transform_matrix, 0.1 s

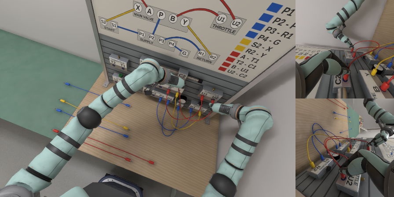R 678 -297 238, 61 0 -79, -7 100 -5, 0, tips 13 34 105, 14 43 105, 5 37 56. L 676 -101 308, 57 -22 -79, 3 97 -25, 0, tips 13 -36 105, 14 -44 106, 5 -37 57. Base. Camera 265 -37 809, 50 8 -86, 33 -94 11
right matrix: -0.789 -0.070 0.610 0.678 -0.086 0.996 0.004 -0.297 -0.608 -0.050 -0.792 0.238; gripper: 0.000; thumb: 0.013 0.034 0.105; index: 0.014 0.043 0.105; middle: 0.005 0.037 0.056
left matrix: -0.820 0.025 0.572 0.676 -0.122 0.968 -0.218 -0.101 -0.560 -0.248 -0.791 0.308; gripper: 0.000; thumb: 0.013 -0.036 0.105; index: 0.014 -0.044 0.106; middle: 0.005 -0.037 0.057
base: 0.000 0.000 0.000

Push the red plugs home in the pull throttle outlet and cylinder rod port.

right matrix: -0.789 -0.071 0.610 0.682 -0.086 0.996 0.004 -0.298 -0.608 -0.049 -0.792 0.239; thumb: 0.014 0.049 0.099; index: 0.017 0.028 0.099; middle: 0.005 0.037 0.054
left matrix: -0.820 0.025 0.572 0.682 -0.122 0.968 -0.218 -0.101 -0.559 -0.248 -0.791 0.308; thumb: 0.016 -0.064 0.092; index: 0.019 -0.016 0.091; middle: 0.005 -0.037 0.055
